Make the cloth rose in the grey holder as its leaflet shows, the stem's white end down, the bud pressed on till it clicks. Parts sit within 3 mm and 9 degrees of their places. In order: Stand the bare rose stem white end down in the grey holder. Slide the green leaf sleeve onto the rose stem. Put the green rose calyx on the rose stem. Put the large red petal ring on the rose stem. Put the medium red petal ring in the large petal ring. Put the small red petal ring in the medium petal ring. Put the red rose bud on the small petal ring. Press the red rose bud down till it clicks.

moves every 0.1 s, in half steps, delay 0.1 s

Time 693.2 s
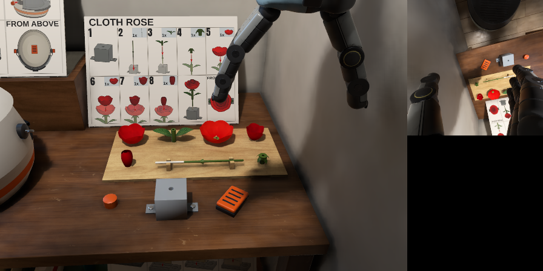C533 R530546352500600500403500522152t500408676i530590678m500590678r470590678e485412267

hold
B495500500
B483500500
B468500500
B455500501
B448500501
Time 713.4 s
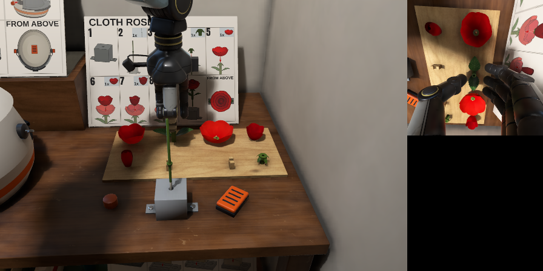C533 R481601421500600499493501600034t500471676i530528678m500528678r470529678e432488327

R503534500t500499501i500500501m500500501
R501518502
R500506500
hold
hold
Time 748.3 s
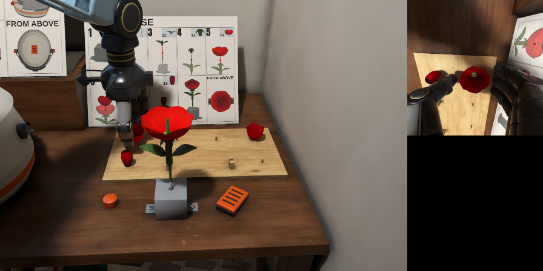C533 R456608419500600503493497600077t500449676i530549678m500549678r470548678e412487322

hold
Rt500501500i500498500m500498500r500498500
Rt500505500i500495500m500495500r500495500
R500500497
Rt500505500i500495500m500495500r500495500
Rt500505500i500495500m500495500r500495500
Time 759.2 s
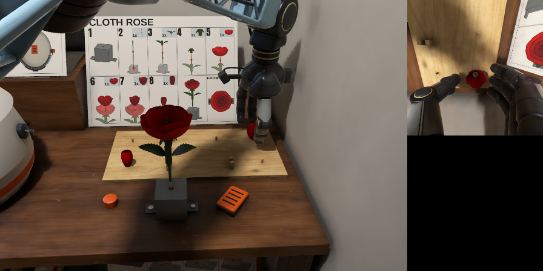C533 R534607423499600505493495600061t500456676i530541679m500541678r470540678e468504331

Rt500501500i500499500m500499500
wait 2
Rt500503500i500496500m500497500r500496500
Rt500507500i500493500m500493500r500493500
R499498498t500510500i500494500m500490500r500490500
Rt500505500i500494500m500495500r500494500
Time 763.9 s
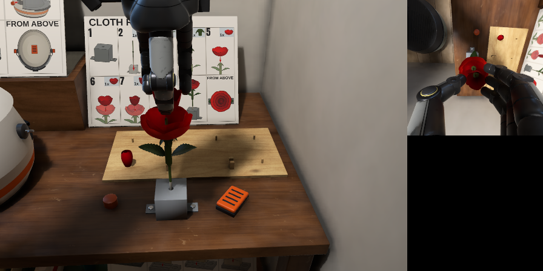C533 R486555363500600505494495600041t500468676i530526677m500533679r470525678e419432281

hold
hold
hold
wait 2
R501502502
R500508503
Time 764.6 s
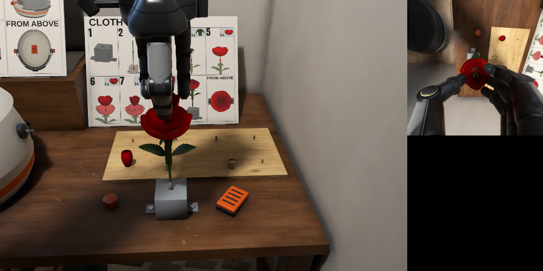C533 R485556363500600505494495600041t500468676i530526677m500533679r470525678e419432281

R498512501
R500512500
R500498500
hold
hold
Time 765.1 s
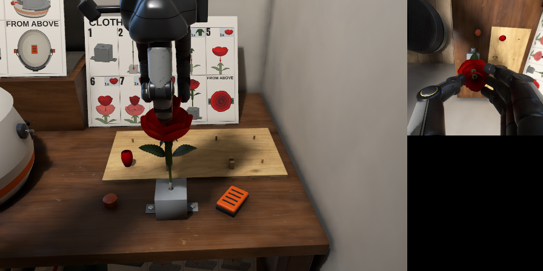C533 R485557363500600505494495600040t500468676i530526677m500531678r470525678e419433282

hold
hold
hold
hold
R501488502
R504476505
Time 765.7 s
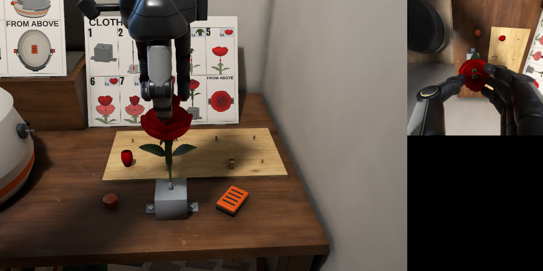C533 R485557363500600505494495600040t500468676i530526677m500531678r470525678e419433282

R513476523
R525488542
R526496546
R520498535500498500500
R511498517
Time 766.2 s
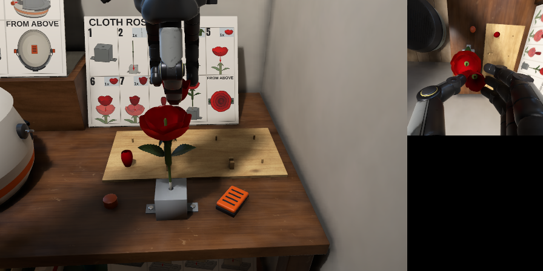C533 R490553371500600504493496600040t500468676i530526677m500531678r470525678e421437288

hold
hold
hold
hold
R494502489
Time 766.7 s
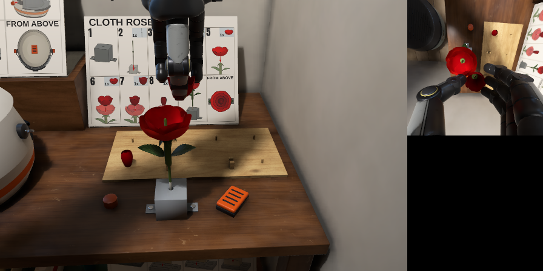C533 R491553373500600505493495600040t500468676i530526677m500531678r470525678e422437289

R486504478
R477506464e492478471
R472510458
R477514464
R486516478
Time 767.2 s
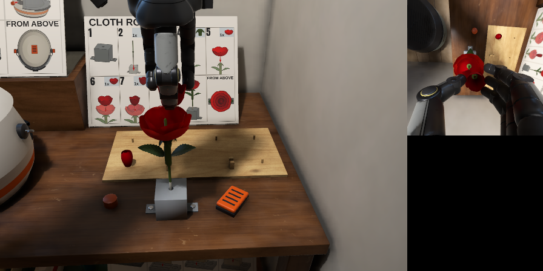C533 R486555365500600505493495600040t500468676i530526677m500531678r470525678e419433282

R494512492
hold
hold
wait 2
R500502500
R500504500
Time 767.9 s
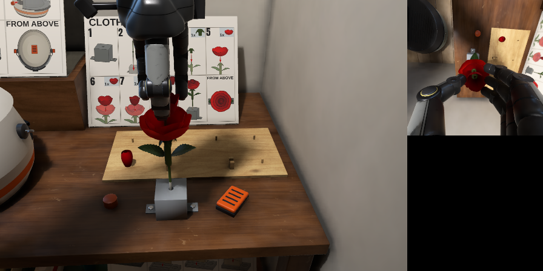C533 R484557363500600505493495600040t500468676i530526677m500531678r470525678e419433282

R500508500
R500510500
R500510500
R503510500
hold
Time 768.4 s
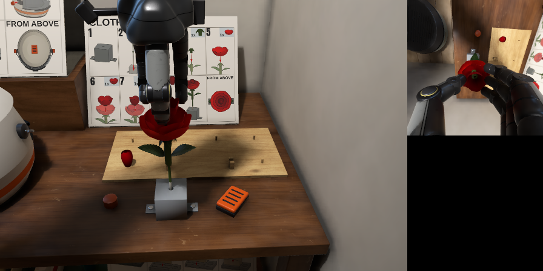C533 R484559363500600505493495600040t500468676i530526677m500531678r470525678e419434283

hold
hold
hold
hold
hold
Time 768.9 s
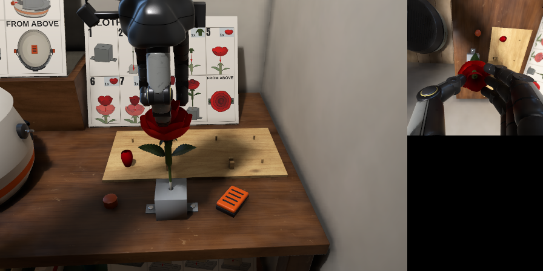C533 R485560363500600505493495600040t500468676i530526677m500531678r470525678e419434283

Rt500503500m500494499
R500500500500498500500t500501500m500498500
Rt500499500m500501500
Ri500501500r500501500
Rt500499500i500502500m500501500r500502500
R500498500t500499500i500502500m500501500
R500484500t500496500i500504500m500503500r500504500
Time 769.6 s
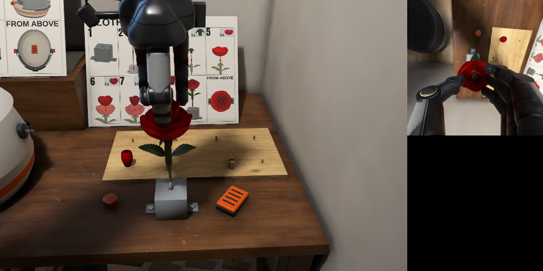C533 R485560363500600505492495600043t500467676i530528677m500533679r470526678e419434283

R497472505t500493499i500508500m500506499r500510500
R480470523t500493500i500509501m500506500r500511501
R460478546t500496500m500503500r500508500
R444498564r500504500e479524522
R439518571t500499500i500502500
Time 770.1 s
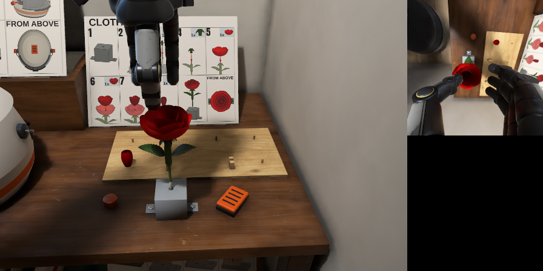C533 R479554370500600505492495600055t500460676i530537678m500539678r470537678e416434283

R443542567
R447562559
R459580548
R467588539e487550545
R472592535503502500500e493550543
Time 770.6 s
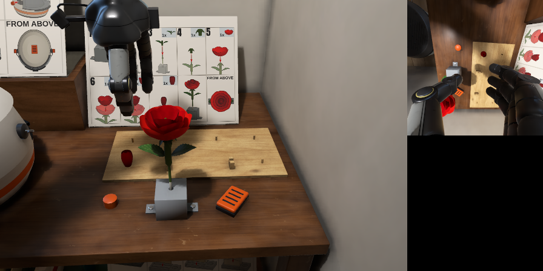C533 R464571387500600504492496600056t500460676i530538678m500539678r470538678e409449297

R473592531e492550542
R477588528e491552540
R478580524e493548536
R484562518e497536525
R490540513
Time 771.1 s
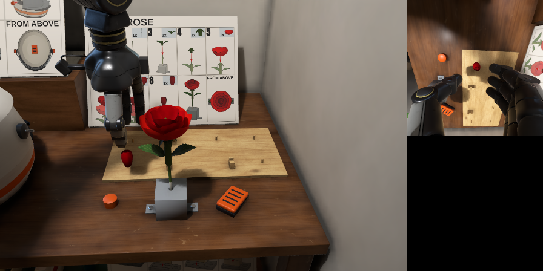C533 R458593394500600504493496600056t500459676i530538678m500539678r470538678e406463307

R495518507
hold
hold
R502498499
hold
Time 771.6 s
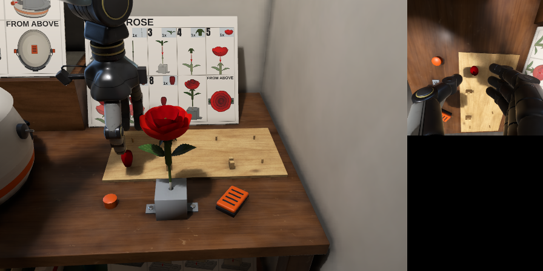C533 R457595395500600505493495600056t500459676i530538678m500539678r470538678e406464308

hold
R502512499t500503500i500496500m500496500r500497500
R502526499t500505500i500495500m500495500r500495500
R502538499i500495500m500495500
R502542499t500505500i500495500m500495500r500495500
R500540497t500501500i500499500m500499500r500499500
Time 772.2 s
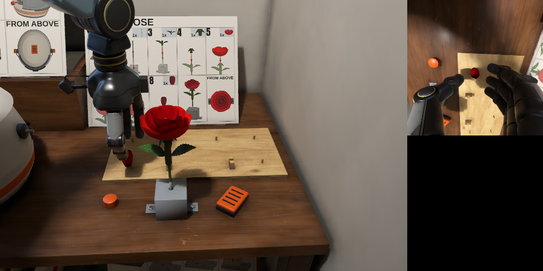C533 R457601395500600505493495600047t500463676i530534678m500534678r470534678e406466309

R500532497t500504499i500498499m500497499r500498499
R500518497t500502500i500498500m500498500r500498500
Rt500503500m500498500r500499500
Rt500500501i500500501
R500498500500502500500t500501500i500499500m500499500
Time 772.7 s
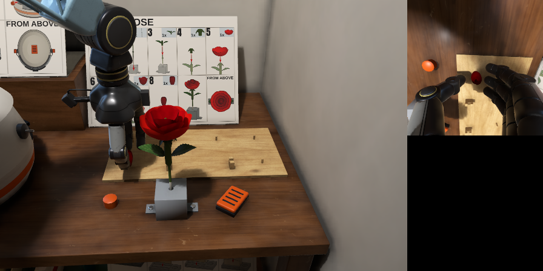C533 R457607394500600505493495600040t500467676i530531678m500530678r470531678e406470312

Ri500499500m500501500r500499500
Ri500499500m500501500
Rt500502500i500498500m500498500
Rt500505500i500495500m500494500r500496500
R499500498t500508500i500492500m500491500r500493500
Rt500510500i500495500m500494500r500490500
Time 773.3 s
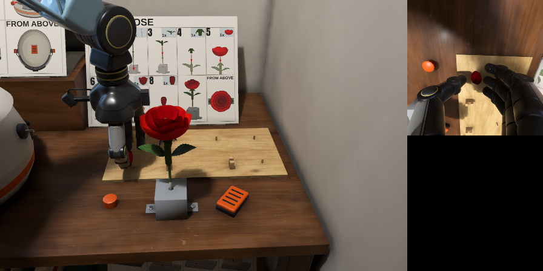C533 R457607394500600505494495600034t500470676i530527678m500527678r470529678e406470312

Rt500505500i500495500m500495500r500496500
Rt500505500i500495500m500495500r500496500
Rt500501500i500499500m500499500r500501500
Rt500505498i500499499m500498499r500498500
R500500500t500508497i500498499m500496498r500497499
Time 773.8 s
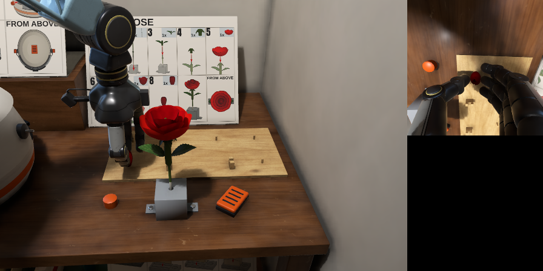C533 R457607394500600505494495600023t500477676i530521678m500522679r470522678e406470311

Rt500508497i500497499m500495498r500496499
Rt500508498i500497499m500493498r500496499
Ri500497499m500491497
R500496500
R500486500m500490497
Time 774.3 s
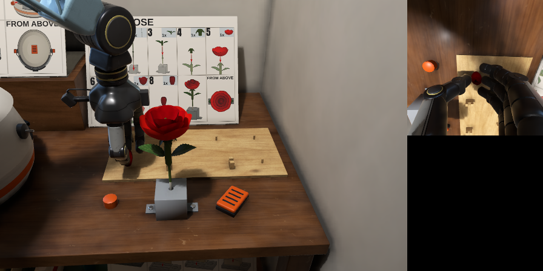C533 R457607394500600505494495600020t500480675i530517677m500524678r470517677e406470311

R500472500i500499500r500499500
R500454500e505472483
R502440499
R509420495
R515408490
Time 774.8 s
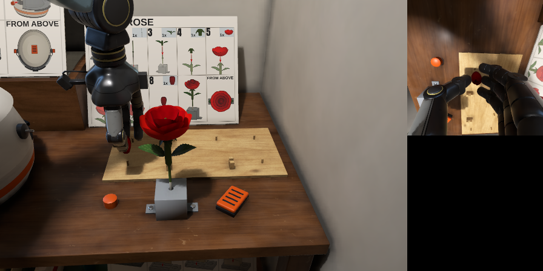C533 R458593394500600505493495600020t500480675i530516677m500524678r470516677e406462306

R529402485t500505498
R540404479e521446466
R546406474
R549408472
R557416468
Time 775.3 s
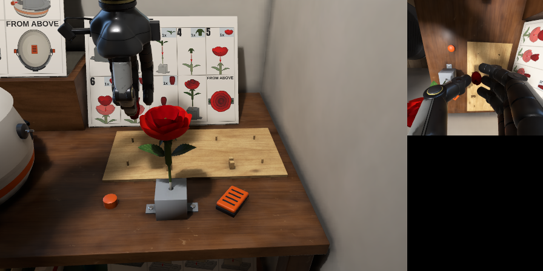C533 R467570389500600506494494600020t500480675i530516677m500524678r470516677e410451298

R564426465498498501500
R570440463e539464475
R569454461e537470479
R555470470e526480487
R537484479e516488495
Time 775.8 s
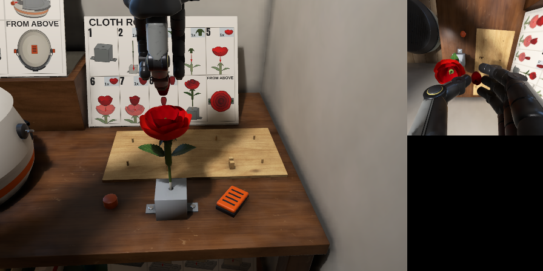C533 R484553379499600506493494600020t500480675i530516677m500524678r470516677e419440291

R518494491
R505498496
R500500500499500498500
hold
R500500500
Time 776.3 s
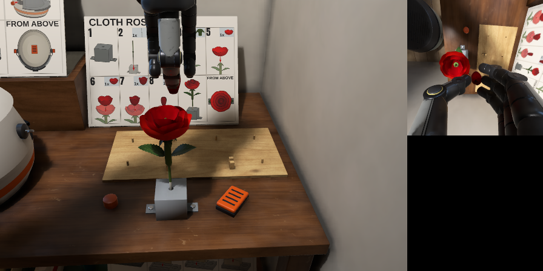C533 R487552378500600505493495600020t500480675i530516677m500524678r470516677e421439290

hold
R499500498
R499500488
R497502477
R496502462501500502500
R495502455
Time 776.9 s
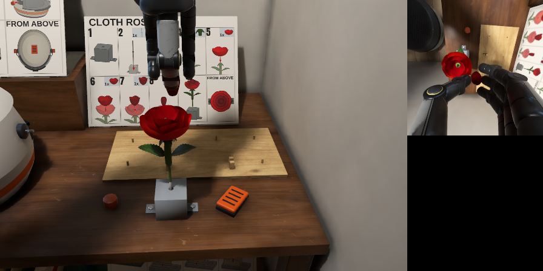C533 R487552374500600505493495600020t500480675i530516677m500524678r470516677e420436287

R493502449501500502500
R492506451
R494510464
R498514478500500500500e506492488
R501510492
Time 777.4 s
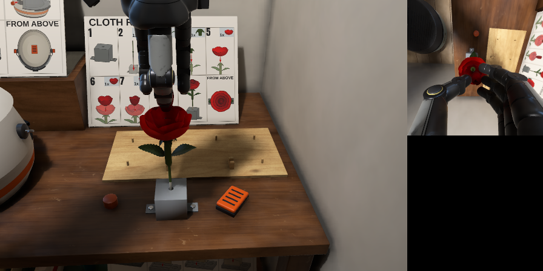C533 R485554363499600506493494600020t500480675i530516677m500524678r470516677e419431280

hold
hold
hold
hold
R498502501
R498504501
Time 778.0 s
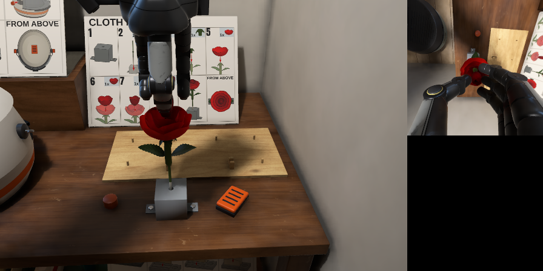C533 R485555362499600506493494600020t500480675i530516677m500524678r470516677e420431280

R498508501
R500510500
R500512500
R502512499
R503510498
